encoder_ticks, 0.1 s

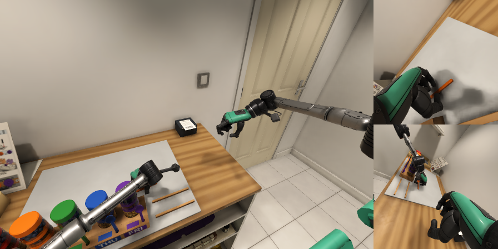R joints 92 72 -103 70 148 -69 -87, 494 -392 213, 9 24 -97, 36 90 26, 15, tips 17 26 106, 17 68 108, 7 44 75, -10 41 66, -21 39 60. L joints 51 5 -74 70 10 -81 66, 525 -20 18, -2 20 -98, -100 -9 1, 10, tips 17 -29 106, 17 -65 108, 7 -44 74, -10 -40 66, -21 -39 60. Torso joints 376. Base. Head -23 31. Camera 92 -35 596, 78 -33 -54, -39 -92 1
3096,2871,878,2841,3727,1266,1054,15,17,26,106,17,68,108,7,44,75,-10,41,66,-21,39,60,2624,2105,1211,2843,2163,1128,2801,10,17,-29,106,17,-65,108,7,-44,74,-10,-40,66,-21,-39,60,376,0,0,2048,1788,2404

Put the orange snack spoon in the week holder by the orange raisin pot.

3097,2871,878,2841,3727,1266,1054,16,17,26,106,18,69,107,7,44,74,-10,41,66,-21,39,60,2621,2101,1198,2821,2161,1150,2813,10,17,-29,106,17,-64,108,7,-44,74,-10,-40,66,-21,-39,59,376,0,0,2048,1788,2405
